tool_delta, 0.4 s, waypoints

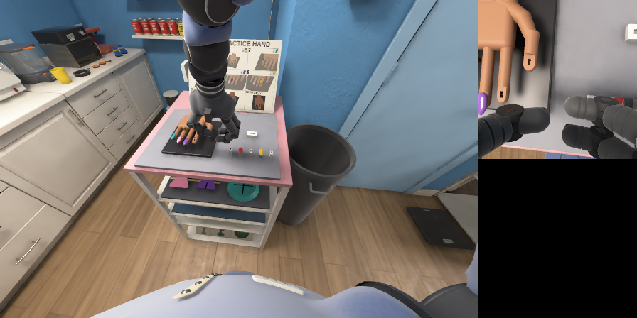R -76 328 396, -8 96 26, 99 11 -11, 12, tips 0 -19 160, 15 16 160, -15 16 160. Camera 430, 0 74 67, 100 0 0

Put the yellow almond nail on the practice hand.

R496633497490477499499t500502499i500500500m500500500
